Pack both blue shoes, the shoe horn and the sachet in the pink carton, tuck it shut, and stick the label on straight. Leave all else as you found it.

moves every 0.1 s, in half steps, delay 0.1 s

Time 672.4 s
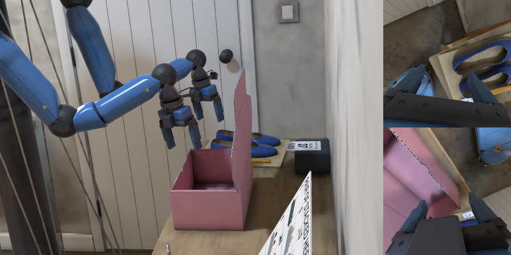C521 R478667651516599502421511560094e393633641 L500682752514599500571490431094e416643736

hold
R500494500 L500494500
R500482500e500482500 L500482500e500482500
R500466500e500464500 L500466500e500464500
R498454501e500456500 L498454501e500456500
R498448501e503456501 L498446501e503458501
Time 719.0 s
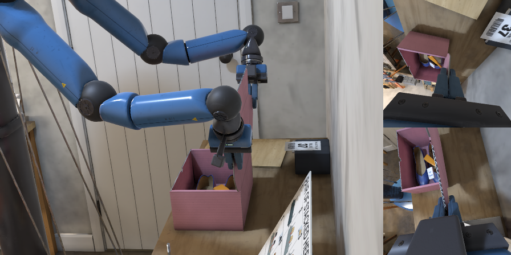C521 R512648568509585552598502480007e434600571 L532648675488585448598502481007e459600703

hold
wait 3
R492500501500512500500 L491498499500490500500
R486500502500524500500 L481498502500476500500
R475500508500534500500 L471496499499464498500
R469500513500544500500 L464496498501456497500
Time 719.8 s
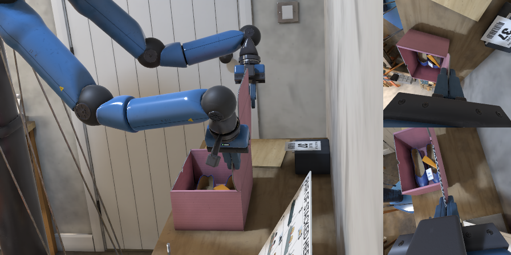C521 R510648569515585550595501469007e427606573 L530648675495585447600502494007e451607703

R467500519500550500500 L463496494500452500500
R468500522501550502500 L464498492500452500500
R471500523501550502500 L467498488500452500500
R476500525500550500500 L468500485500450500500
R478500529500550500500 L469500483500450500500
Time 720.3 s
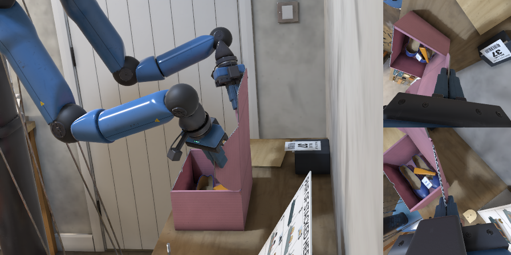C521 R502647574536585538571501429007e408618583 L521647674520585452592501539007e430618701

R480502530500548500500 L469498478500452500500
R483502531500548500500 L472498475500452500500
R485502532500550500500 L474500474500452500500
R488502533500550500500 L477500473500452500500
R493502534500548500500 L479500472502452499500
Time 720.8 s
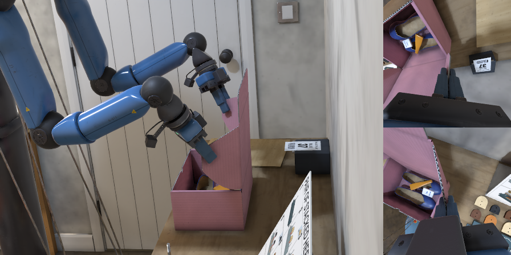C521 R496647583550585514526501403007e393622592 L512647667541585468560501580007e413623699

R493504535499548498500 L480502469501452497500
R492508536499548494500 L479506470497452493500
R489516535500546485500 L475512472495456487500
R483522531500542478500 L470518476493460479500
R476532525497532468500 L467528484489470470500
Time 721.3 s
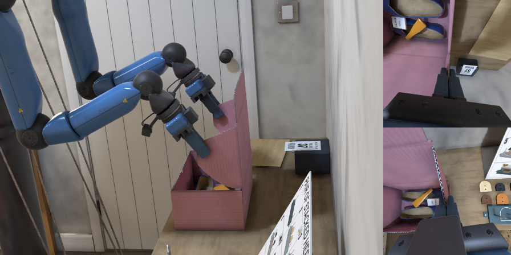C521 R493649592561579489482500402007e381624596 L506649660561578488519500598007e400624700

R471540519496522460500 L465538493488482462500
R468546511495510457500 L467544503488492457500
R471550504492500456500 L471548508490500456500
R476546499491494463500 L478544509494504461500
R481540497492492471500 L485538511497508468500
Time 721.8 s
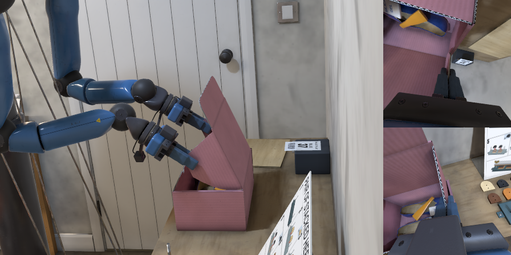C521 R486659595584550479475503403007e358622592 L498659660586549488513502599007e382622713

R485536495492494475500 L489534511498508475500
R488532498493496479500 L491530510500506478500
R489530500497498482500 L493526509499504483500
R492522501497500488500 L494520507500504489500
R494514502500500496500
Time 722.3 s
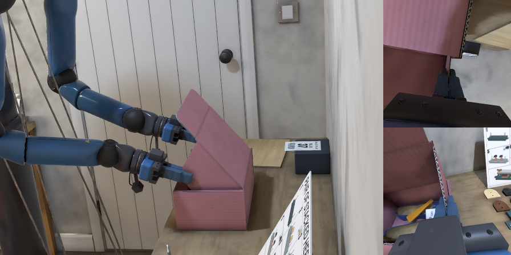C521 R483667595594528481480501402007e355621591 L495667661594528481520499598007e379621715

hold
hold
R500500500500500500500
hold
hold
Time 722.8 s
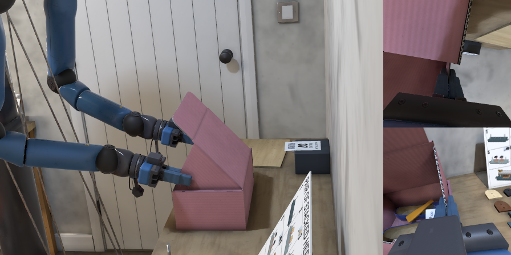C521 R483668595595527481480501402007e355621591 L495667662594527480521499598007e379621715

hold
R500500500500500500500
hold
L501502502
hold
R501500502500500500513
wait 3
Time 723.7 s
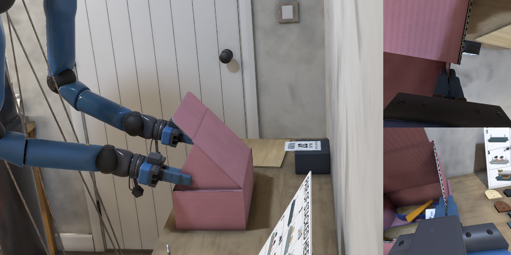C521 R483668595595527482481501402016e355621591 L495667662594527480521499598007e379621715

hold
hold
R500498500
R487496501
R467492503503502501500
R451482508499498503503
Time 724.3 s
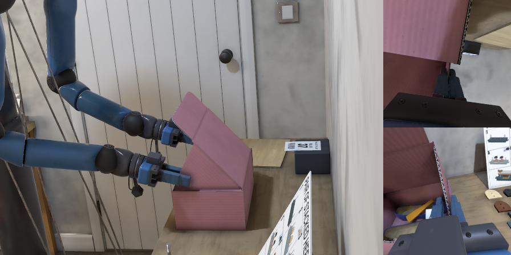C521 R479667596594527481480502402020e352620590 L495667662594527480521499598007e379621715

R441468514492492506507
R448458516485486511500
R467454514480482515500
R481454512481480517500
R484454513479480518505
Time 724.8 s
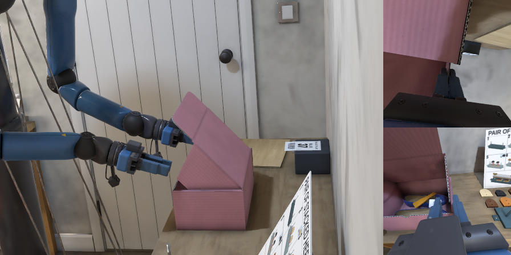C521 R468656599593536490494487401027e339615585 L495667662594527480521499598007e379621715

R480452515477478518500
R478450514477476518500
R480446515476476519505
R480438519471472523500
R487432525466466527507
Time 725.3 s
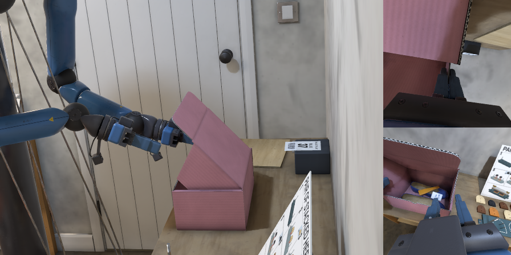C521 R462643603587550498517468407037e334612585 L495667662594527480521499598007e379621715

R501432528467464529500
R520434531467466529510
R543438534467466529500
R562442539466468527509
R576448540468470527500
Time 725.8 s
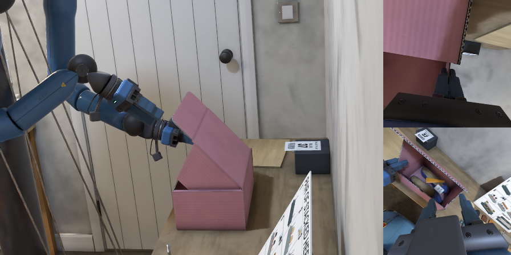C521 R469623613568573505558451435063e364623592 L495667662594527481521499598007e379621715

R583454541470470526509
R584460540472472525500
R582476544472472525500
R576506550472472525500 L500502500
R563528551474474522500
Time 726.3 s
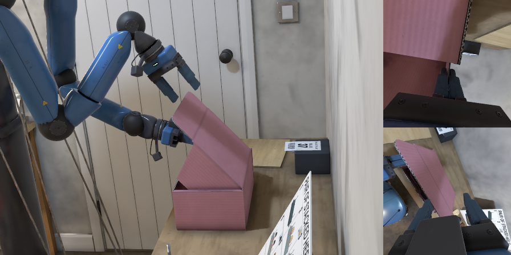C521 R491616625547588498584455470072e408618606 L495667662594527480521499598007e379621715

R546530541480480515500
R529522527487488510500
R512512512
hold
hold
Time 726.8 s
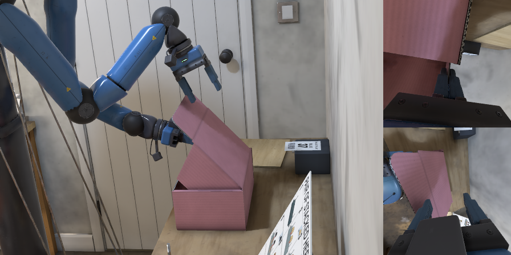C521 R498621632539592493590460483072e415614611 L495668662594527480521499598007e379621715

hold
R486514504500500500500
R470528506
R462540508501500502500
R462548508502500504500
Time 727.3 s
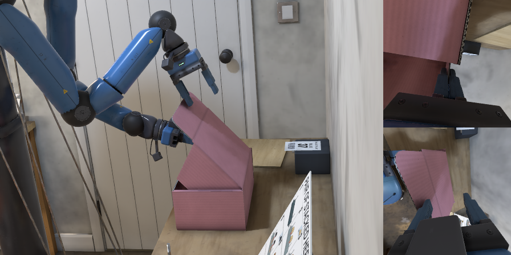C521 R493627632539592493590460483071e409617610 L495668662594527480521499598007e379621715

R470558506500500504500
R482568503500500504500
R498568501
R512566497501500502497
R526560495502500504500
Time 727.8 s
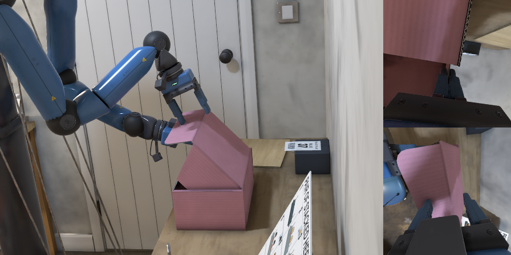C521 R490641633537593493591462483071e402620607 L495668662594527480521499598007e379621715

R536554493500500504475
R540542492500500500500
R536528493500500496500
R520520496
hold
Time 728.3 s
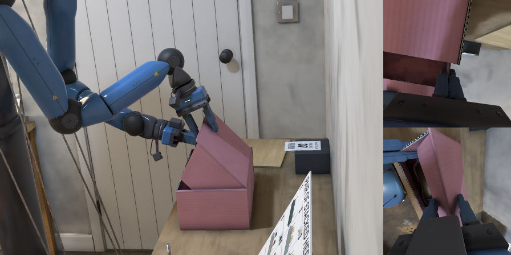C521 R498652632536593494592463483047e405619607 L495668662594528481520499598007e379621715

R504502498
hold
L498502501502500499513
hold
hold
R504500498
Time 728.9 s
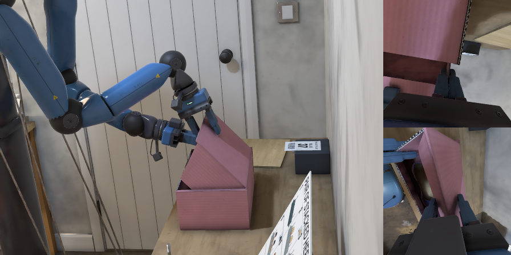C521 R498652632536593494591463483047e405619607 L495668662594527481520499598007e379621715

hold
R504500498499500498497
R504502498500500500496 L498498501
R502502499500500500509 L478494505
R500504500 L459486511
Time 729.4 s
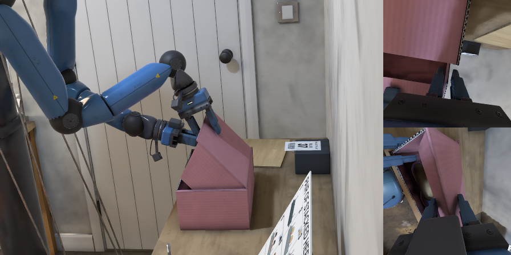C521 R499652632537593494591463483044e405619607 L494667662594527481520498598020e377620716

R494512502498500494500 L449480524501500506500
R489522505496498486500 L450476536501500513500
R489524505497496484500 L471478539502500514500
R489522505498498486500 L492484536504500516500
R491522504498498486500 L502486536504500516500
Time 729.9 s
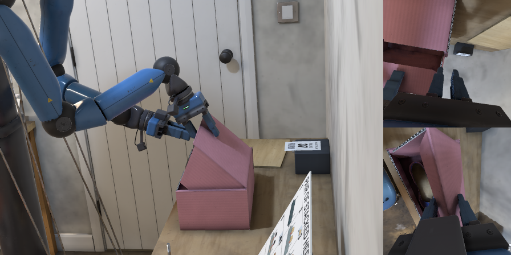C521 R496656632547588492587452486047e398621605 L483662671591538481521499598020e365615722

R491524504498498486500 L504486535503500516500
R489530505496500480500 L504484535503500516500
R486536504495500472500 L501486534503500516500
R486540504495498467500 L500490522
R488540503495498467500
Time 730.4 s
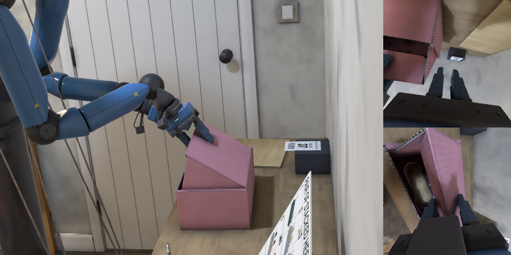C521 R493662633563577490576436488047e385623600 L484658679585550482521500598020e359614714

R490534502496500476500
R494524501497500484500
R496514500500498496500
R494508501502498510503
R492504501503500523500
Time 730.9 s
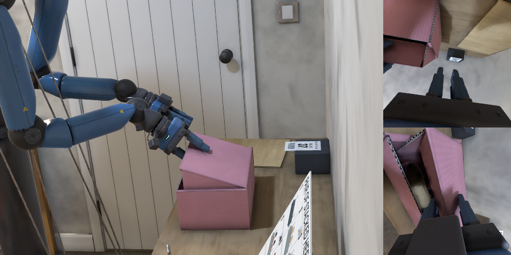C521 R491669633574566489565425490047e380624598 L484658680585550482521500598020e359614714

R492504501504500531505
R492502501506500534500
R492500501504500535505
R492500501504500535500
R492498501506500534509
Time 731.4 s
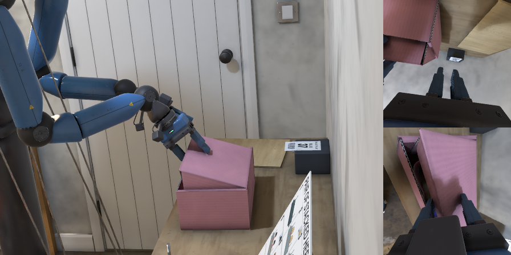C521 R489669634552585492584447487060e389623602 L484658680585550482521500598020e359614714

R490498502506500534500
R488498503504500531515
R482510503502500521500
R479522502
R481534502
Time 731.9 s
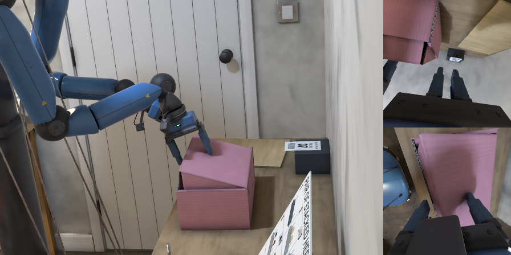C521 R485670634530595495594470486085e395622604 L484658680585550482521500598020e359614714

R487538501499500498500
R494534501498500496500
R497526499
R500514500
hold
